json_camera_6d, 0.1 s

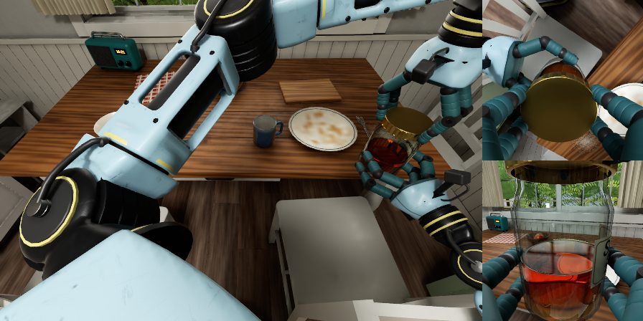R 301 -6 462, -27 -73 63, 96 -22 16, 72, tips 18 -45 131, 19 44 131, -19 44 131, -19 -44 131. L 296 -73 389, 2 66 75, -57 -61 55, 59, tips 19 34 130, 19 -41 131, -19 -42 131, -19 35 131. Camera 588, -2 -65 -76
{"right": {"position": [0.301, -0.006, 0.462], "rotation": [-0.020, -0.647, -0.763, 0.963, -0.217, 0.160], "gripper": 0.072, "thumb": [0.018, -0.045, 0.131], "index": [0.019, 0.044, 0.131], "middle": [-0.019, 0.044, 0.131], "ring": [-0.019, -0.044, 0.131]}, "left": {"position": [0.296, -0.073, 0.389], "rotation": [-0.818, 0.441, -0.369, -0.575, -0.608, 0.547], "gripper": 0.059, "thumb": [0.019, 0.034, 0.130], "index": [0.019, -0.041, 0.131], "middle": [-0.019, -0.042, 0.131], "ring": [-0.019, 0.035, 0.131]}}

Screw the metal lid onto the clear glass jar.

{"right": {"position": [0.302, -0.007, 0.462], "rotation": [-0.021, -0.646, -0.763, 0.964, -0.217, 0.156], "gripper": 0.058, "thumb": [0.019, -0.010, 0.124], "index": [0.019, -0.008, 0.115], "middle": [-0.019, -0.008, 0.115], "ring": [-0.019, 0.007, 0.115]}, "left": {"position": [0.295, -0.071, 0.391], "rotation": [-0.834, 0.425, -0.352, -0.552, -0.622, 0.556], "gripper": 0.044, "thumb": [0.019, 0.002, 0.120], "index": [0.021, 0.010, 0.112], "middle": [-0.017, 0.009, 0.113], "ring": [-0.017, -0.013, 0.110]}}
